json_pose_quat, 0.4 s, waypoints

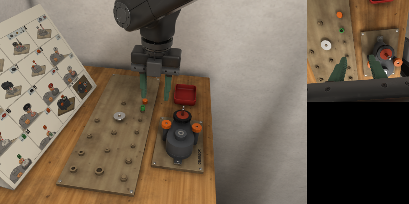R 563 51 113, 0 0 -100, -68 -74 0, 46. Camera 128 360 498, 65 -45 -61, -56 -83 2
{"arm": {"position": [0.563, 0.051, 0.113], "rotation": [0.001, 0.932, -0.362, 0.000], "gripper": 0.046}}

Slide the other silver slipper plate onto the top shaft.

{"arm": {"position": [0.635, 0.111, 0.064], "rotation": [-0.001, 0.932, -0.362, 0.002]}}
